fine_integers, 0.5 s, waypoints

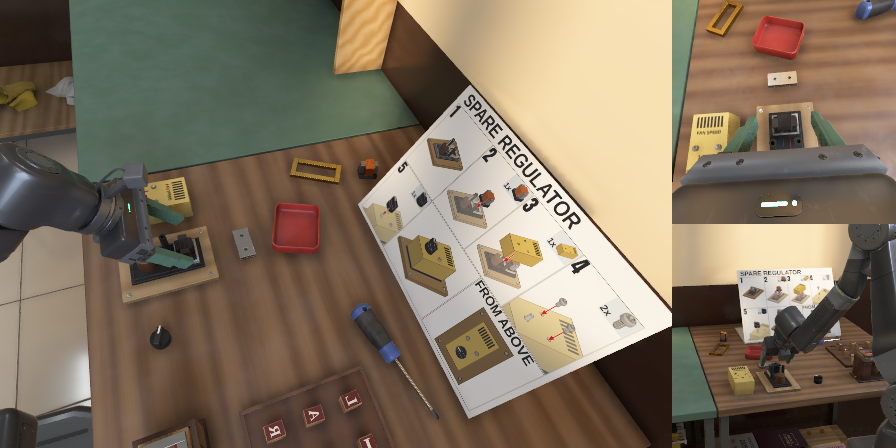R 318 -400 806, 4 -61 -79, -100 -7 0, 76. Camera -70 -470 1363, 52 -27 -81, -30 -95 12
31761,-40037,80560,19115,-17826,6574,7641

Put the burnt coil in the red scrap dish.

31732,-40703,78635,19095,-17823,6600,7641
